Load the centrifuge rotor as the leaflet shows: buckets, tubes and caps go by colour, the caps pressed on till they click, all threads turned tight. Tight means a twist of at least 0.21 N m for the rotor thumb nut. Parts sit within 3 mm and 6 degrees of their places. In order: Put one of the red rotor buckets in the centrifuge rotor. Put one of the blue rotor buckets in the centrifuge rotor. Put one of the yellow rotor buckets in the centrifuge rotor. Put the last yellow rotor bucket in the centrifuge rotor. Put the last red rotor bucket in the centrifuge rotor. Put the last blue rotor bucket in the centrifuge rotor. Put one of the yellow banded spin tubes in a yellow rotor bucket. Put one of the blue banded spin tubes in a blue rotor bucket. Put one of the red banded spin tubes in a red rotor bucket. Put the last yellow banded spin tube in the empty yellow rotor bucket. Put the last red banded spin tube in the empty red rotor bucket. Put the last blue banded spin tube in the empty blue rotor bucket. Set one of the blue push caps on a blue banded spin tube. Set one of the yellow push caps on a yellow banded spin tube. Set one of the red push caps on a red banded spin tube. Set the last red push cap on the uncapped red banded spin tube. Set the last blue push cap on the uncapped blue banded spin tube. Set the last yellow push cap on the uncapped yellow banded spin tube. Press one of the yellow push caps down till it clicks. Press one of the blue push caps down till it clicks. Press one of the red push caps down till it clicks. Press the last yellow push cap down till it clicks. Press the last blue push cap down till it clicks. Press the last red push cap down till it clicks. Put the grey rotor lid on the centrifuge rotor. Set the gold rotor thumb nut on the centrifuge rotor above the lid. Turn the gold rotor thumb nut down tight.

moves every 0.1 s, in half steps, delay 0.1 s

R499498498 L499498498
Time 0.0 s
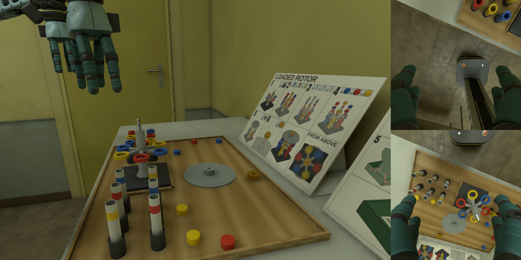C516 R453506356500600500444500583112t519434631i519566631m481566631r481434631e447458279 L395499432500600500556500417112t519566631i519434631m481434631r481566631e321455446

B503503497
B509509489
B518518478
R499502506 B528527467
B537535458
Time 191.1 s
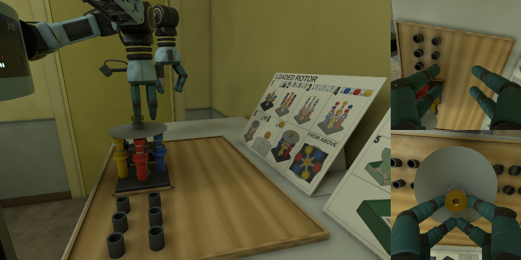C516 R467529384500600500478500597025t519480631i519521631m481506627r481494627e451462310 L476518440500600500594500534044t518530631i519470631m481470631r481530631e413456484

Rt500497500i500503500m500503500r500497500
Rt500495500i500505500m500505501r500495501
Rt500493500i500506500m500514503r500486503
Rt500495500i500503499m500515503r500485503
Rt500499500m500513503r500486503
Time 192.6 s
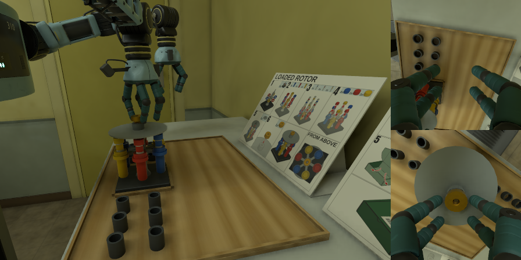C516 R466529387500600500424500565038t519473631i519527631m481526631r481474631e452464312 L476518440500600500594500534044t518530631i519470631m481470631r481530631e413456484

R476500508500358500500
R476498501500356500500
R475498496500356500500
R476500491500356500500
R479500488500356500500e498504487
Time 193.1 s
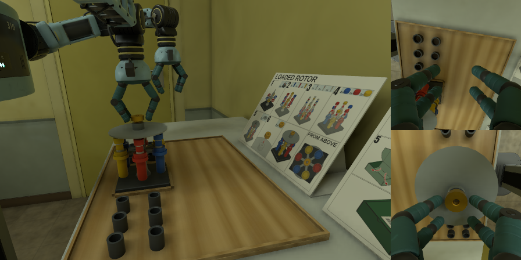C516 R461529388500600500405500470038t519473631i519527631m481526631r481474631e452465312 L476518441500600500594500534044t518530631i519470631m481470631r481530631e413456484

R481498484500356500500
R484498482500356500500
R487498480500356500500
R493500478500356500500
R498500477499356498500
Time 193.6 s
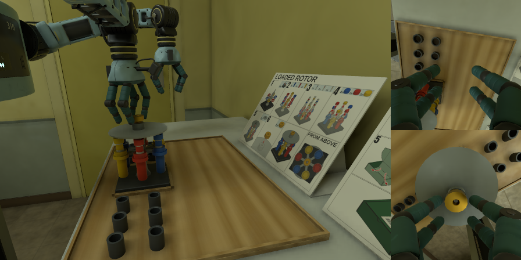C516 R458529385500600501476501403038t519473631i519527631m481526631r481474631e451467309 L476518441500600500594500534044t518530631i519470631m481470631r481530631e413456484

R502500476499358498500
R506498478500356500500e495508484
R510498480500356500500e494502482
R514498482500356500500
R518500487502356499500
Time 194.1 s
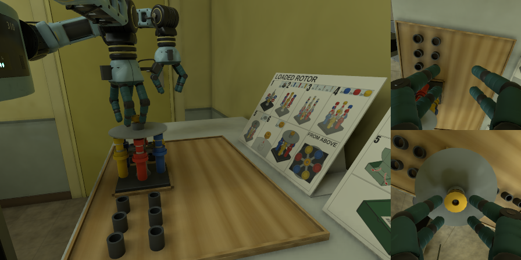C516 R459529380500600500570500429038t519473631i519527631m481526631r481474631e450469304 L476518440500600500594500534044t518530631i519470631m481470631r481530631e413456484

R518500491500356500500
R519500496500356500500
R520500500499356498500
R521498504500356497500e503502508
R517498510502356499500
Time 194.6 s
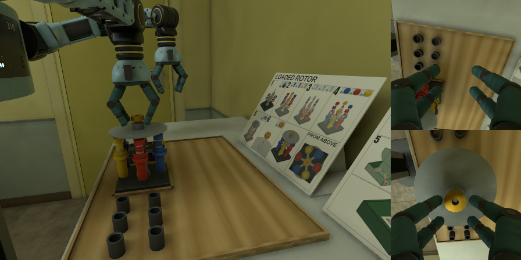C516 R464529379500600500598500522038t519473631i519527631m481526631r481474631e450471303 L476518440500600500594500534044t518530631i519470631m481470631r481530631e413456484

R517498512500360500500
R511500514500374500500
R508500514499396498500t500506500i500495500m500494500r500506500
R504500509499432498500t500512500i500489500m500488500r500512500
Rt500512500i500489500m500488500
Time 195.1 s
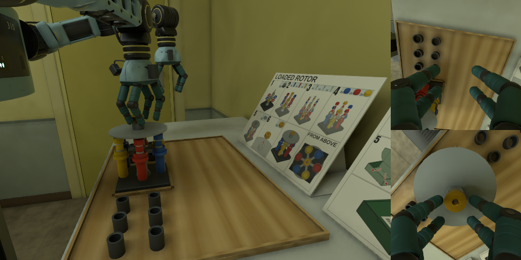C516 R467529381500600500544500590033t519476631i519525631m481524631r481476631e451472306 L476518440500600500594500534044t518530631i519470631m481470631r481530631e413456484

Rt500499500i500489500m500490500r500511500
Rt500511495i500484494m500487494r500513494
Rt500522489i500467483m500473484r500527484
Rt500532483i500458472m500465473r500535474
Rm500473479r500527480
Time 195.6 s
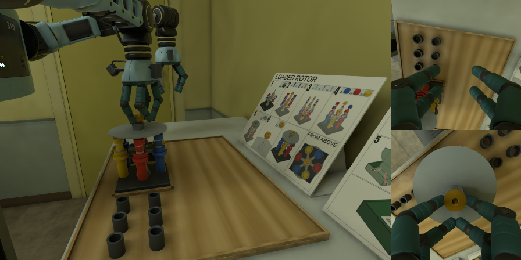C516 R467529382500600500535500594024t519479631i519520631m481505626r481494626e451472307 L476518441500600500594500534044t518530631i519470631m481470631r481530631e413456484

Rt500532484i500458472m500473480r500527480
Rt500529486i500460475m500475483r500525483
Rt499524490i500467482m500482489r500518489
Rt499522492i500470485m500485492r500515492
Rt499521492i500471486m500486492r500514493
R496498498500514500500t500516495i500478491m500492496r500507497
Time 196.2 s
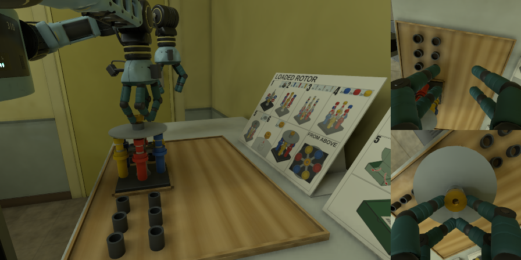C516 R467529382500600500536500593024t519480630i519520631m481505626r481495626e451472307 L476518440500600500594500534044t518530631i519470631m481470631r481530631e413456484

R495498494500540500500
R492498489500574500500
R486498485501608502500e495494486
R482498486501628502500e494490485
R479498488500640500500t500520493i500473488m500488494r500512494
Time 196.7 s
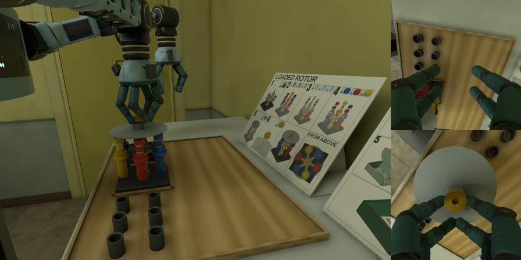C516 R466529380500600500564500577025t518479631i519520631m481506627r481494627e451472305 L476518440500600500594500534044t518530631i519470631m481470631r481530631e413456484

R477498492500644500500t500522491i500469484m500484490r500516490
R475498496500644500500t500525489i500465481m500480487r500520487
R476498501500644500500t500528487i500461477m500477484r500523484
R476498505501644502500t500530485i500458473m500474481r500526481e500490503
R477498510501646502500t500531484i500457471m500472479r500527480
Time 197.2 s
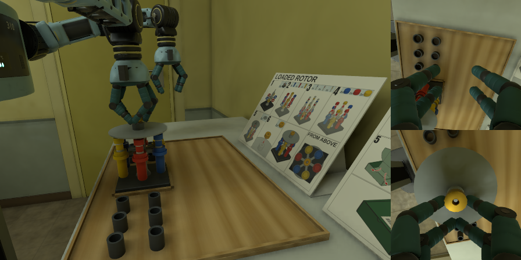C516 R462529379500600500599500487024t518480631i519520631m481505626r481495626e450470303 L476518440500600500594500534044t518530631i519470631m481470631r481530631e413456484

R481498514500646500500
R483498518500646500500
R488498521500644500500
R492498523500644500500
R497498522500644500500e506488525
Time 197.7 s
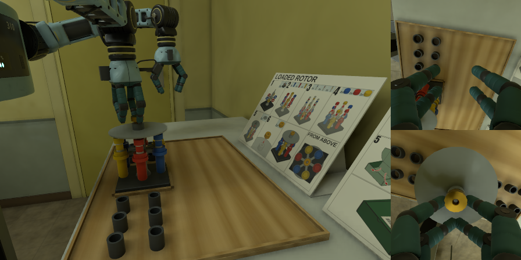C516 R458529381500600500541500409023t518480630i519520631m481505626r481495626e451469305 L476518440500600500594500534044t518530631i519470631m481470631r481530631e413456484

R502498523502646499500e505486524
R507498522502646499500e504484522
R510498520502646499500
R513498518500644500500
R518498514500644500500
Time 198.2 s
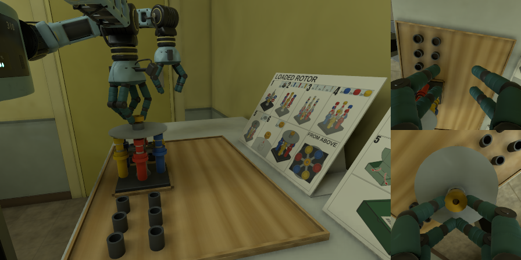C516 R459529386500600500443500418023t518481630i519520631m481505626r481495626e452466310 L476518440500600500594500534044t518530631i519470631m481470631r481530631e413456484

R520498510500644500500
R521498504502644499500
R522498499502644499500
R519498496500634500500e498488501
R517498492500618500500
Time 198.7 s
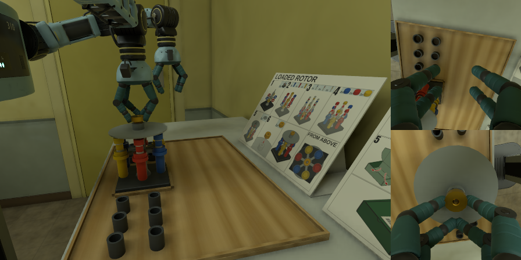C516 R463529388500600501400500506023t518481630i519520631m481505626r481495626e452465312 L476518441500600500594500534044t518530631i519470631m481470631r481530631e413456484

R512498493500598500500i499456470
R510498493500584500500
R507498492500574500500
R506498491500572500500t500528486i499459473m500475482r500525482
R506498491499570498500t500522491i499466481m500482489r500518489
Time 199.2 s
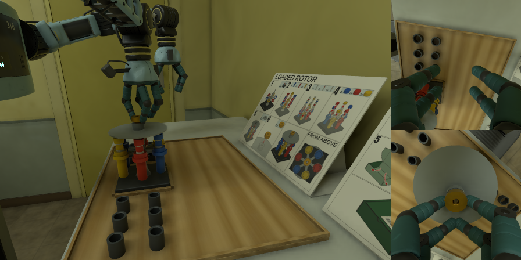C516 R466529387500600501429499570023t518481630i519520631m481505626r481495626e452464312 L476518440500600500594500534044t518530631i519470631m481470631r481530631e413456484

R504498489500570500500t500516495i499474488m500490495r500510495
R503498490500558500500t500509498i499486495m500495498r500505498
R501498494500538500500t500501500i500499500m500499500r500501500
Rt500498500i500502500m500501500r500498500
Rt500497500i500504500m500503500r500497500
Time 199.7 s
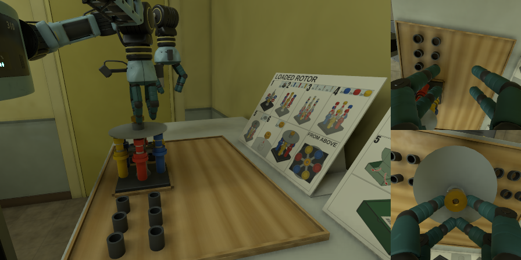C516 R467529385500600501466499594026t518479631i519521631m481506627r481494627e451463310 L476518440500600500594500534044t518530631i519470631m481470631r481530631e413456484

Rt500493499i500506499m500513501r500488501
Rt500493500i500506500m500515503r500486503
Rt500496500i500502500m500515503r500485503
Rt500501500m500510502
Rt500502500m500507501r500493501
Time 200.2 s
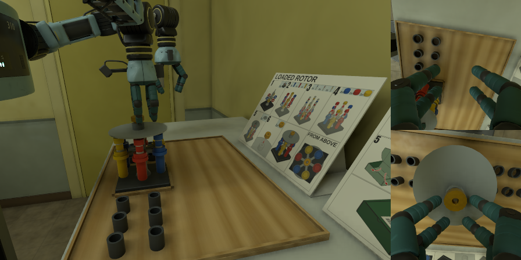C516 R467529385500600501468499595040t518472631i519528631m481519630r481481629e451463311 L476518441500600500594500534044t518530631i519470631m481470631r481530631e413456484

Rm500504501r500496501
hold
hold
R495498504500472500500m500501500
R493498508500442500500
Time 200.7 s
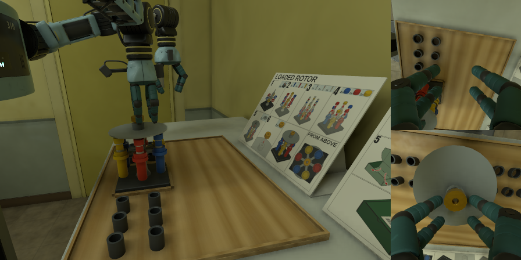C516 R467529385500600501467499595037t518474631i519527631m481526631r481474631e451463311 L476518440500600500594500534044t518530631i519470631m481470631r481530631e413456484

R488500511500404500500
R485500514500378500500e504506512
R480500513500362500500e503502510
R477498510499356498500e503504510
R475498506499354498500
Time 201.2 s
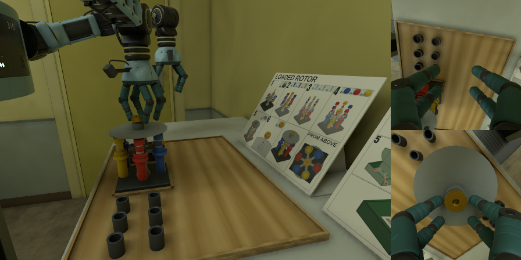C516 R465529387500600500412499548037t518474631i519527631m481527631r481474631e452464312 L476518441500600500594500534044t518530631i519470631m481470631r481530631e413456484

R474498502500354500500
R475498496500354500500
R476500491500354500500
R479500486500354500500
R482500483500354500500e497506482
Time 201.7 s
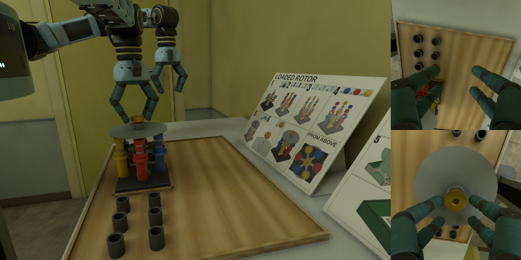C516 R460529387500600500414500449037t518474631i519527631m481527631r481474631e452466312 L476518441500600500594500534044t518530631i519470631m481470631r481530631e413456484

R486500481500354500500e496502481
R489498478500354500500
R493498478500354500500
R496498475500354500500
R502500476500354500500
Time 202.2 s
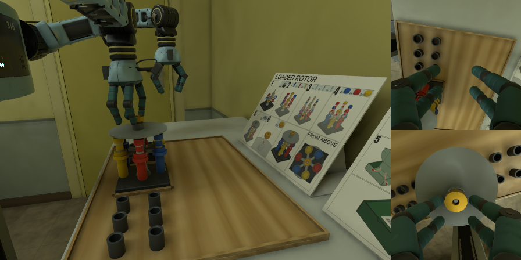C516 R458529383500600500500500400037t518474631i519527631m481527631r481474631e451467308 L476518440500600500594500534044t518530631i519470631m481470631r481530631e413456484

R508500477500354500500
R513500480500354500500
R515500484500352500500e496504488
R519500488499352498500
R520498493499354498500
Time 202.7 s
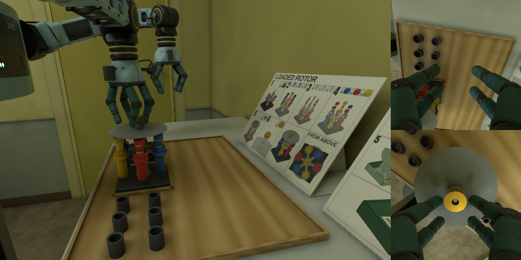C516 R460529379500600500586500449037t518474631i519527631m481527631r481474631e450470304 L476518440500600500594500534044t518530631i519470631m481470631r481530631e413456484

R520498497500354500500
R521498502500356500500
R518500504500372500500
R512500506500394500500t500506500i500494500m500494500r500506500
R506498505500432500500t500512500i500488500m500488500r500512500
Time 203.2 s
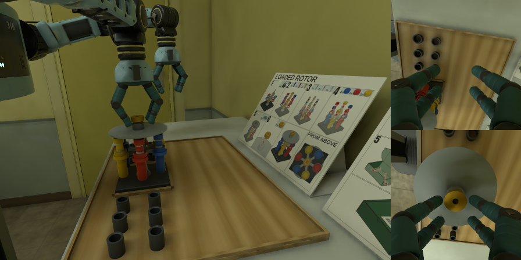C516 R465529379500600500590500544037t518474631i519527631m481527631r481474631e450471304 L476518440500600500594500534044t518530631i519470631m481470631r481530631e413456484

R502498503i500488500
Rt500505500
Rt500510495i500483493m500487494r500513494
Rt500522489i500466481m500473484r500527484
Rt500530483i500456470m500465474r500535474
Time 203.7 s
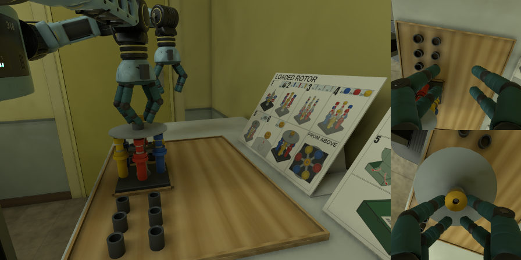C516 R465529380500600500578500563024t518480631i519520632m481511629r481489629e451472304 L476518440500600500594500534044t518530631i519470631m481470631r481530631e413456484

Ri500458471m500473480r500527480
Rt500532483i500456470m500473481r500527480
Rr500527481
Rt500531484
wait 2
R495498496500526500500
R491498494500554500500e498490497
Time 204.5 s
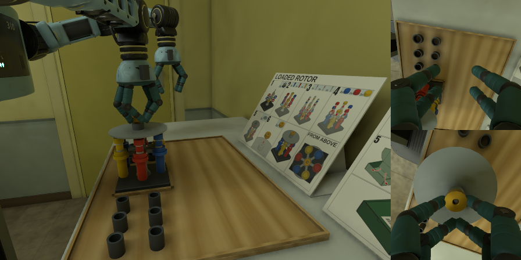C516 R465529380500600500578500562022t518481630i519519631m481505626r481495626e451472304 L476518440500600500594500534044t518530631i519470631m481470631r481530631e413456484

R485498494500590500500
R480498493500616500500
R478498497500632500500
R476498501500638500500
R476498505500640500500
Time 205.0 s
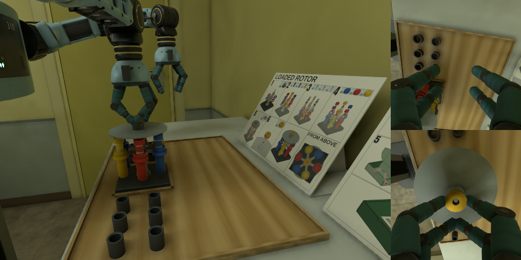C516 R462529379500600500600500497022t518481630i519519631m481505626r481495626e450470303 L476518440500600500594500534044t518530631i519470631m481470631r481530631e413456484

R477498510500640500500e502490506
R480498513500640500500e503486510
R482498516500640500500
R486498518500640500500
R490498520502638499500
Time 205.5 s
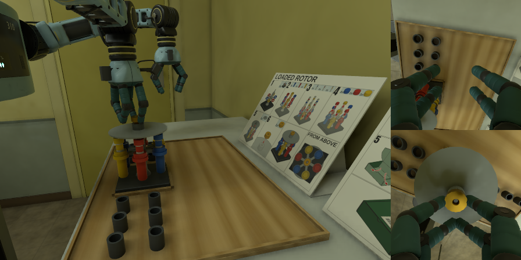C516 R458529381500600499553499415022t518481630i519519631m481505626r481495626e450468305 L476518440500600500594500534044t518530631i519470631m481470631r481530631e413456484

R494498519502624499500
R498498517502606499500
R500498513502588499500
R501498512500578500500
R503498510500574500500
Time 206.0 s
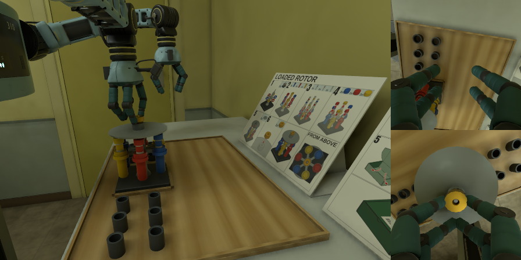C516 R458529384500600500476500403022t518481630i519519631m481505626r481495626e451468308 L476518440500600500594500534044t518530631i519470631m481470631r481530631e413456484

R503498510500572500500e502490513
R504498509502570499500
R503498508502568499500
R502498506502556499500
R501498504500542500500
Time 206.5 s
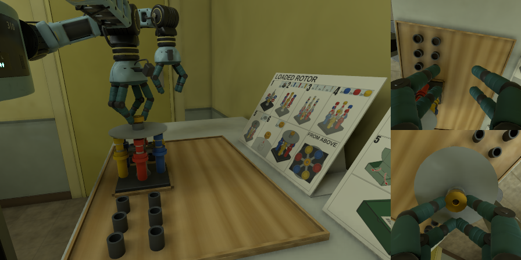C516 R459529386500600500433500426022t517481630i519519631m481505626r481495626e452466311 L476518440500600500594500534044t518530631i519470631m481470631r481530631e413456484

R496498498500488500500
hold
hold
hold
hold
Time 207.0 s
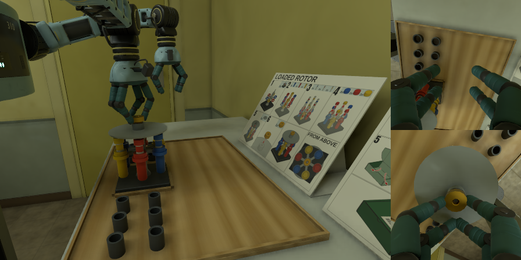C516 R459529387500600500434500425022t518481630i519519631m481505626r481495626e452467311 L476518440500600500594500534044t518530631i519470631m481470631r481530631e413456484

R500498500500508500500
R501498502500518500500
R501498502500526500500
R501500502500526500500
R501498502502520499500
